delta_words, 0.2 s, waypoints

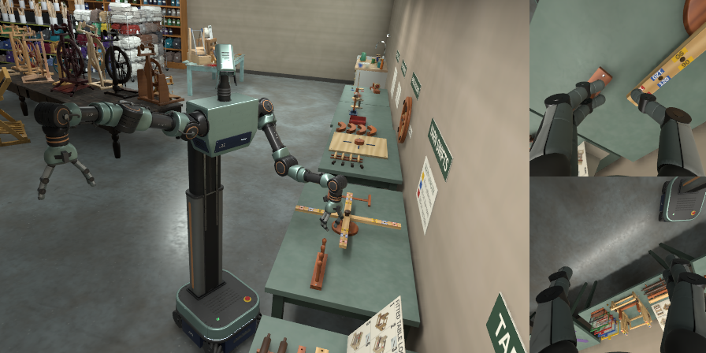R -588 574 1046, 0 100 0, 70 0 71, 126, tips 0 -75 146, 12 74 147, -12 74 147. L 378 1004 1560, 0 100 1, 91 0 41, 36, tips 0 27 145, 12 -26 147, -12 -25 146. Base. Camera 1170, 2 43 90, 100 -5 0

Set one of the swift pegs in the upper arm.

R right 0 L left 23 down 1 near 39 cw 1 close 1t500500500i500500500m500500500 B500500500
